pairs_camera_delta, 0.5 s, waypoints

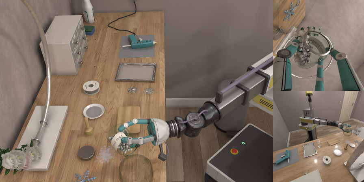R -38 154 1015, -96 14 -23, 8 -65 -75, 64, tips 0 -67 151, 19 18 152, -20 19 153. Camera 939, -6 -76 -65

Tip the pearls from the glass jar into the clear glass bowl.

position x=+8 y=+2 z=-16 rotation rx=+12.1 ry=-2.7 rz=+4.2 grip=-15 thumb thumb_x=+0 thumb_y=+22 thumb_z=+2 index index_x=-4 index_y=-13 index_z=-3 middle middle_x=+3 middle_y=-15 middle_z=-3
